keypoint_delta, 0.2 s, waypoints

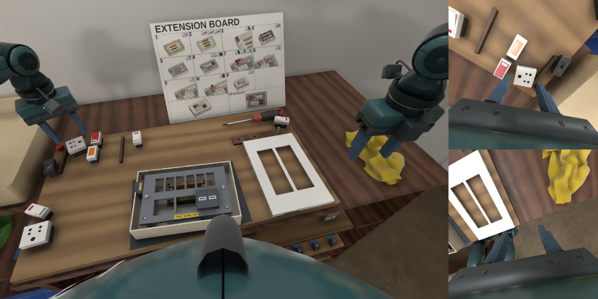R 299 342 293, 1 100 0, 100 -1 9, 60. L -422 421 426, 0 100 -1, -82 0 -58, 54. Base. Head 0 49. Camera 504, 0 75 66, 100 0 0

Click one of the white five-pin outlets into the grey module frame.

R501500500500501500500500500 L500506498500500500500500500 B500500500 E500500
